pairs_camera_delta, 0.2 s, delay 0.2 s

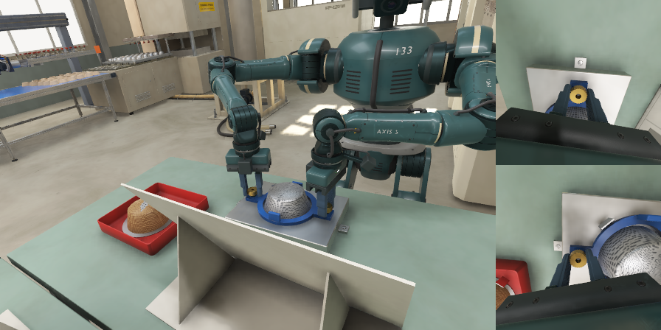R 13 72 783, 12 89 45, 97 0 -26, 28. L 188 102 682, 10 88 46, -62 42 -66, 29. Base. Camera 478, -11 -88 -45

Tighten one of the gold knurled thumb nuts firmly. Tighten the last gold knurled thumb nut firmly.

R: position x=+0 y=+0 z=+0 rotation rx=+6.0 ry=+45.9 rz=+22.9 grip=-28 | L: position x=+0 y=+0 z=-1 rotation rx=+5.1 ry=+45.0 rz=+23.5 grip=-29
